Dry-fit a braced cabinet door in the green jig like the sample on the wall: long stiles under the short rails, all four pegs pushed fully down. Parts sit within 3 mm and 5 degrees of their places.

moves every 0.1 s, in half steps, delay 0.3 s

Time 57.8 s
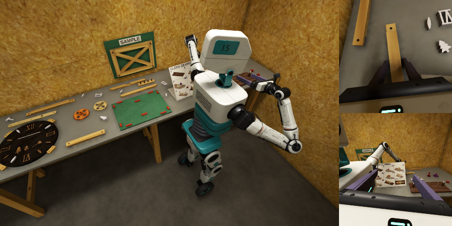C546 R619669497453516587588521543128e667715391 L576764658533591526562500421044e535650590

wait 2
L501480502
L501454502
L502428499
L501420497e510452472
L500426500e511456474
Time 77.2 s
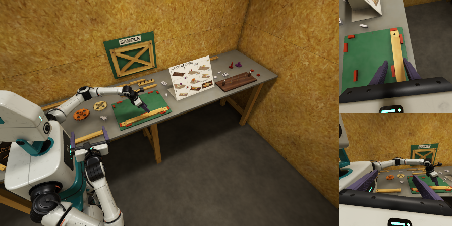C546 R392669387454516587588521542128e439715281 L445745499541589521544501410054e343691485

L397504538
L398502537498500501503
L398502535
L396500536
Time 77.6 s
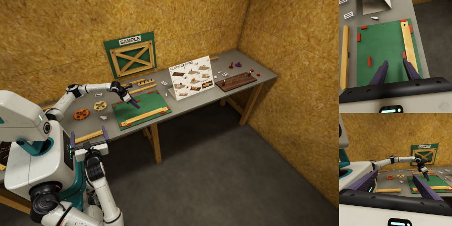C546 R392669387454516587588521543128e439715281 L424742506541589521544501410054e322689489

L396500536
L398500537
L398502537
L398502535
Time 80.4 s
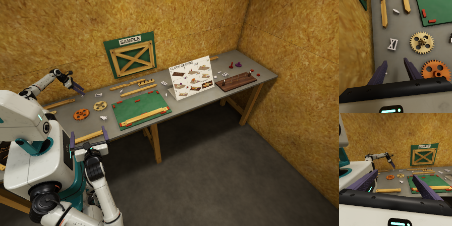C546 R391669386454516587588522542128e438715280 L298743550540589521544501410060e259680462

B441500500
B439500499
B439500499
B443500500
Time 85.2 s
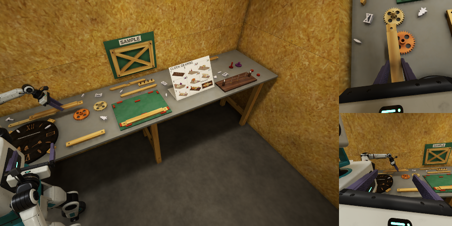C546 R337669361454516587588521542128e384715255 L274743499538590520546500411039e201675429

L539500469e509500511
hold
hold
hold
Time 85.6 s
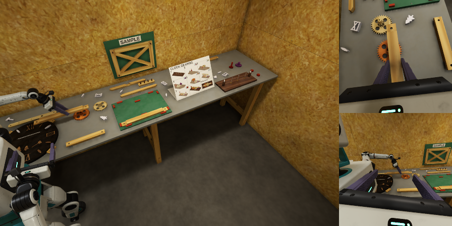C546 R338669361454516587588521542128e384715254 L290742487539590520545500410039e203672431

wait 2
B503500500
B511500500
L502500499 B522500500
B534500499
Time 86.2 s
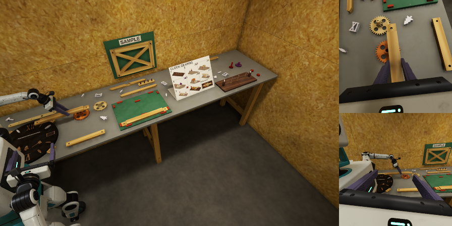C546 R337669361454516587588521542128e384715254 L290743487539590519544500410039e203673431

L503500501499500503500 B544500499
L503500501 B553500499
B559500499
B563500499
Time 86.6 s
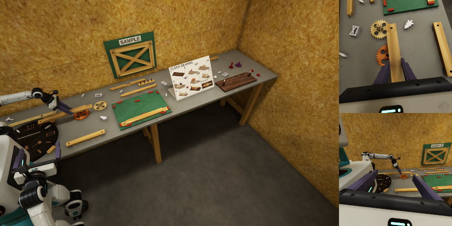C546 R345669364454516588588521542128e392714258 L298742490539590519544500410039e211673435

B564500499
B563500499
B560500499
B555500499
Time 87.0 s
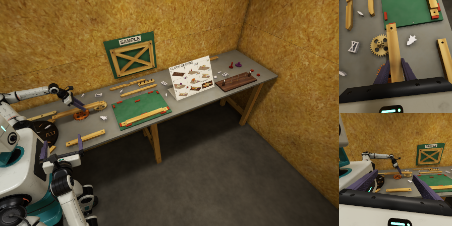C546 R369669375455516588588521542128e415714269 L322742501538590519544500410039e234673446

B548500499
B539500499
B529500499
B518500500
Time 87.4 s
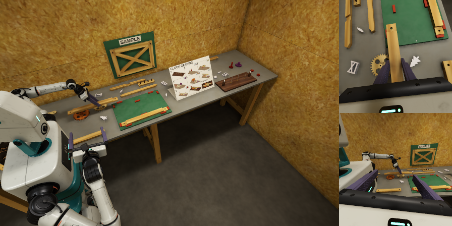C546 R393669386455516588588521542128e439715280 L347743513538590519544500410039e259673458

B507500500
B507500500
B516500501
B530500502
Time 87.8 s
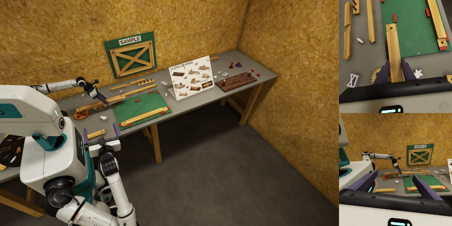C546 R406669392455516588588522542128e451715285 L360743519538591519544500410039e272673464

B541500502
B550500502
B557500502
B562500502
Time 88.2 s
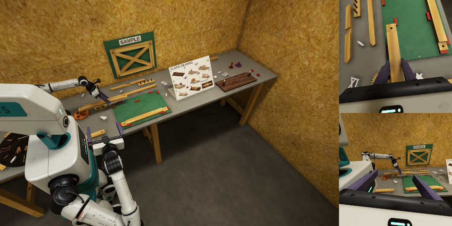C546 R411669395455516588588521542128e458715288 L365742521539590519544500410039e278673466

B564500502
B564500503
B562500503
B558500503
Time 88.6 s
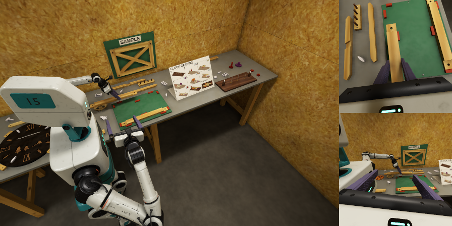C546 R433669406454516587588521542128e480714299 L386742532538590519544500410039e299673476

B552500502
B543500502
B534500501
B523500501
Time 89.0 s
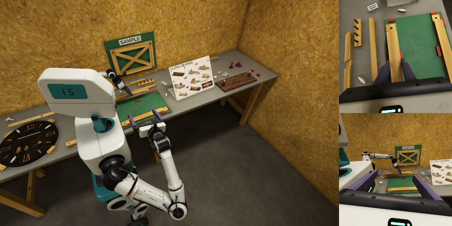C546 R455669417454516587588521543128e506715312 L407743543538590519545500411039e323673488

B511500500
hold
hold
hold
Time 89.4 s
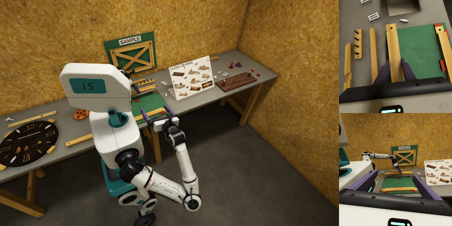C546 R472669425453516587587522543128e520715320 L423743551538591519546500411039e337673494

hold
hold
hold
L500504500
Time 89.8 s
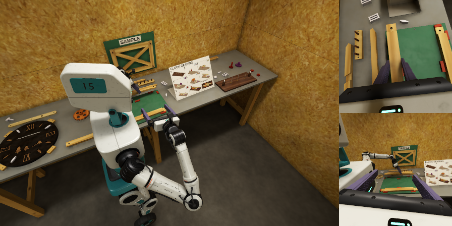C546 R472669425453516587588521543128e520715320 L423742551538590520546500411039e337673494

L502526499
L504552499500502500500
L502562499
L500558500
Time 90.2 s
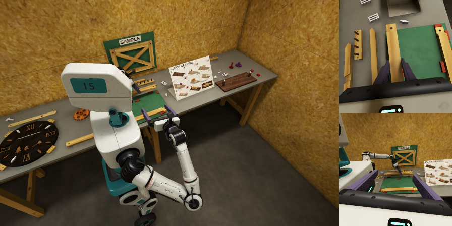C546 R472669425453516587588521543128e521715320 L424744551538590520546500411039e337673495

L500534500
L500510500
hold
hold
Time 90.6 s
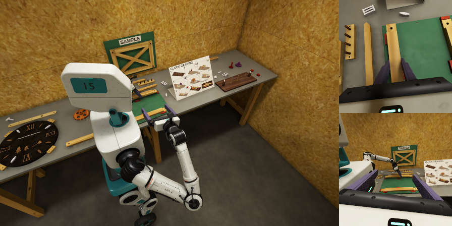C546 R473669425453516587588521543128e521715320 L424756551539590519545500411039e339673497

L499502498
L499506498
L497506499
hold
hold
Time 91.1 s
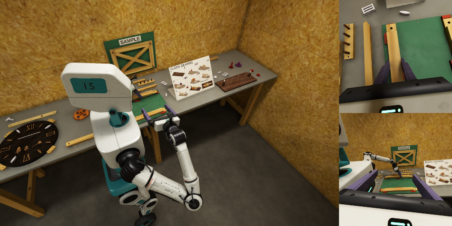C546 R473669425453516587588521543128e521715320 L424757551538590519545500411039e339673498

hold
L500506500
L500514500
L500516500
L500514500e498508501
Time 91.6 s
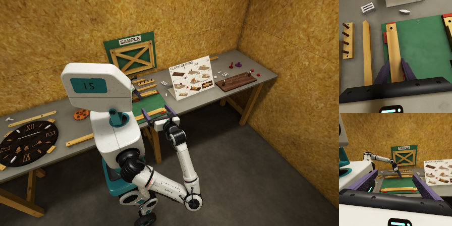C546 R473669425453516587588521543128e521715320 L424758551538590519545500411039e339673498

hold
L499504498
L500500500500500500500
hold
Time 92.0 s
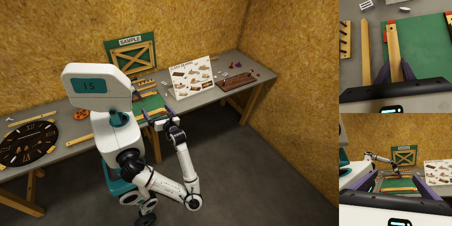C546 R473669425453516587588521543128e521715320 L424761551538590519545500411039e340674499

L500502500500500500515
hold
hold
hold
hold
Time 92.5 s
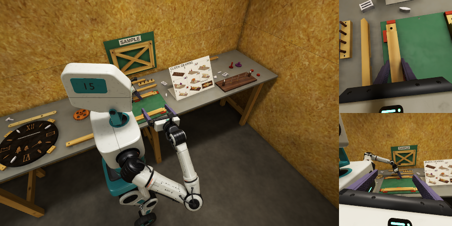C546 R472669425453516587588521543128e521715320 L424761551539590519545500411039e340674498

hold
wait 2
L500468500
L498434505
L492418518
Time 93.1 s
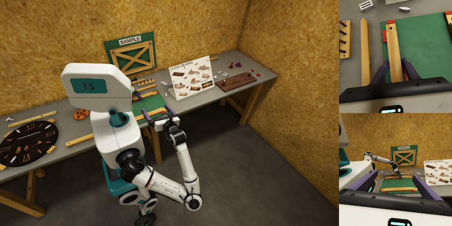C546 R473669425453516587588521543128e521715320 L424761551539590519545500411054e340674498

L486422536500500500503
L476450564e506510510
L467480584499500498505e517520526
L463496595e520518529
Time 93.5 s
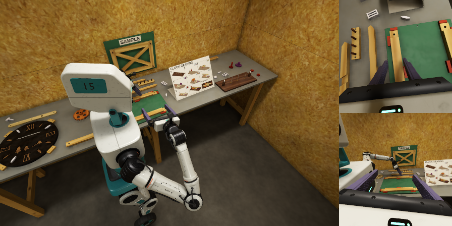C546 R473669425453516587588521543128e521715320 L423747553539590520545500411054e338673496

L461500596e526516533
L463500595502502499500
L464500597502502499503
L462502597
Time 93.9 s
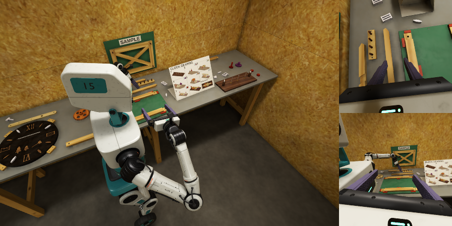C546 R472669425453516587588521543128e521714320 L415742572540590519545499411059e341676500

L463502595
L466508587
L469516577
L478530557
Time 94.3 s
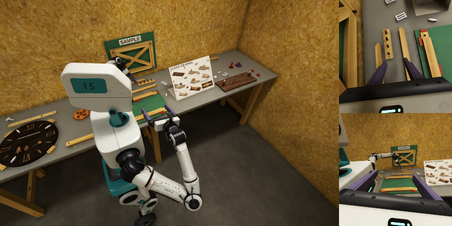C546 R472669425453516587588521543128e521715320 L408742590541590518543498410062e351679510

L488552529503498501503
L496550510
L497524503
L498506501503500501500
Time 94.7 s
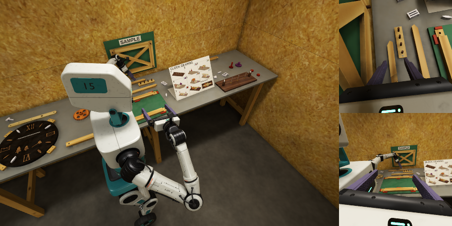C546 R473669425453516587588521543128e521715320 L402747607541589518543498410062e366683520

hold
hold
hold
hold
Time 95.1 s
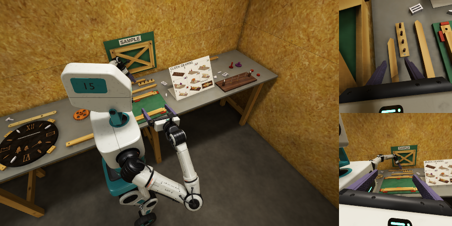C546 R473669425453516587588521543128e521715320 L402753608541589520544500410065e367684520

L502522499
L502544499
L500552500
L500546500
L498528501
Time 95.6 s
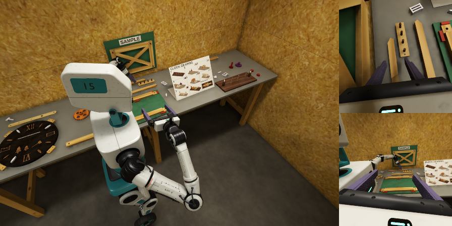C546 R472669425453516587588521543128e521715320 L402754607541589520544500410065e367684520

hold
hold
L500498500500500500460
L500500500500500500460
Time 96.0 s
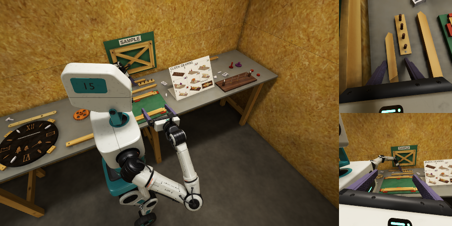C546 R473669425453516587588521543128e521715320 L402764608541589520544500410065e370686521

L500500500500500500460
hold
L500500500500500500460
L500500500500500500466
hold
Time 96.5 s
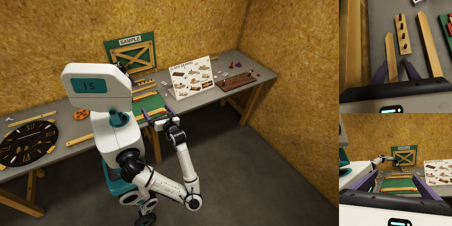C546 R473669425453516587588521543128e521715320 L402764608541589520544500410044e370686521

hold
hold
hold
hold
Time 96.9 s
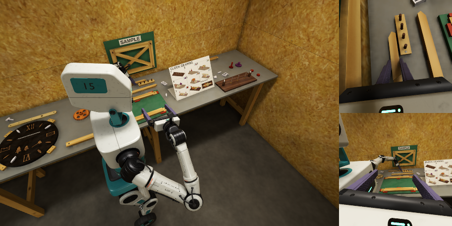C546 R473669425453516587588521543128e521715320 L402764607541589520544500410030e370686521

hold
L502466499
L503430497
L506410487498498501500
L513412473498494501500
L522440454500490500500e433486462
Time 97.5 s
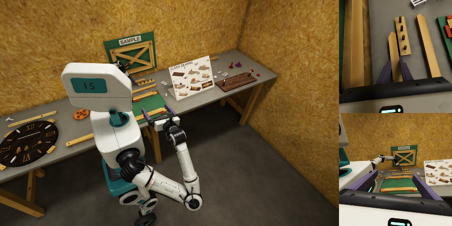C546 R473669426453516587588521543128e521715320 L402759607540589520544500410029e369685521

L530470436499486498500e432486454
L538488422499484498500e438480454
L544496411499482498500e444476452
L548498405499482498500e454478456
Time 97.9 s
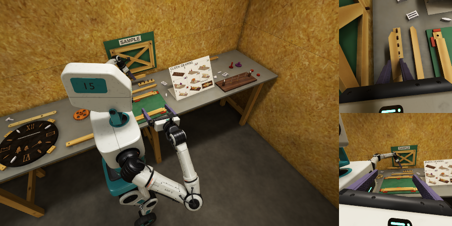C546 R473669425453516587588521543128e521715320 L405743600538590523549501413029e358681515

L545500404497482499500e465478462
L546500406496480500500e475476469
L548500405497480499500e485480478
L548500405497480499500e490484485
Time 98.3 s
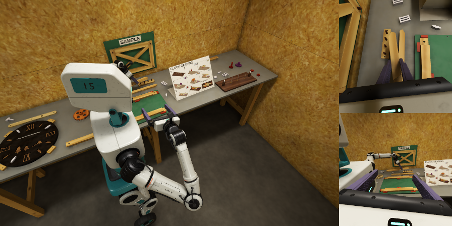C546 R472669425453516587588521543128e521715320 L414742581535589529561501421029e345676504

L545500404497480499500e497488493
L543500405497480499500e505494502
L544500407498480501500
L544508411498480501500
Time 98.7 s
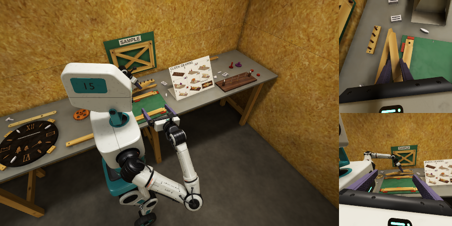C546 R473669425453516587588521543128e521715320 L425742560531589534573500432029e341672499

L542524416497482499500
L531542438497486499500
L513560469
L503554490
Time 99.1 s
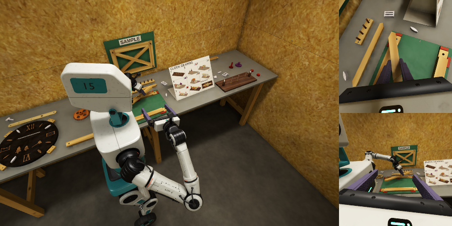C546 R473669425453516587588521543128e521714320 L434743540525589538583501444029e343671501

L499526498
L500504500500500500500
hold
hold
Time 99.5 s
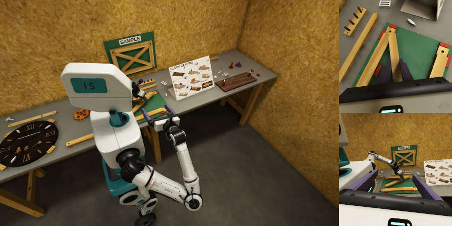C546 R473669425453516587588521543128e521715320 L437753534524589538585500447029e349673507

L500510500
L500518500
L498520501
L500520500
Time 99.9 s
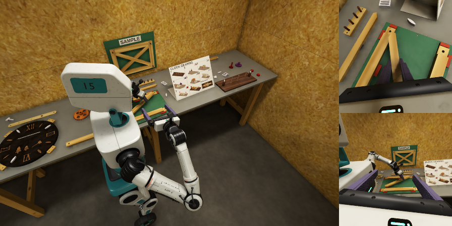C546 R473669425453516587588521543128e521715320 L437754534524589538585500447029e349673507

L500518500
L500516500
L499512498
L497506499
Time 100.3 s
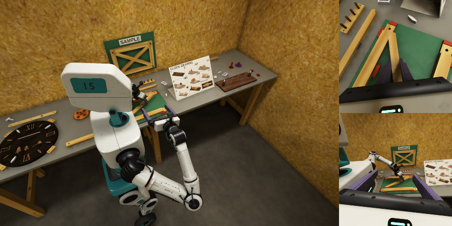C546 R472669425453516587588521543128e521715320 L437758534524589538585500447029e350673508

hold
hold
L500502500
hold
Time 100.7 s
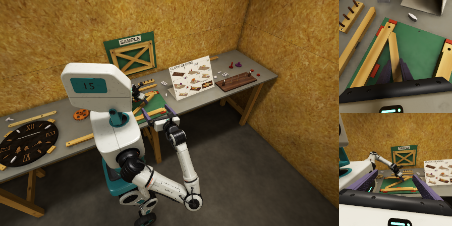C546 R473669425453516587588521543128e521715320 L437761534524589538585500447029e351673509

L500502500500500500515
hold
hold
hold
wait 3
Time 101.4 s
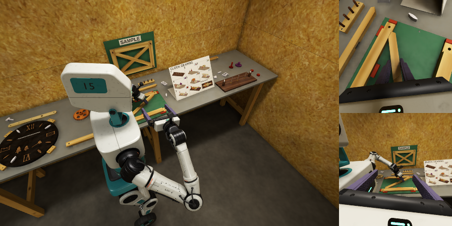C546 R472669425453516587588521543128e521715320 L437761534524589538585500447044e351673509

hold
L500464500
L499428503e477496479
L496416521498506501500e470496473
L493424546498514501503e477494475
L489454574498524501500e484496481
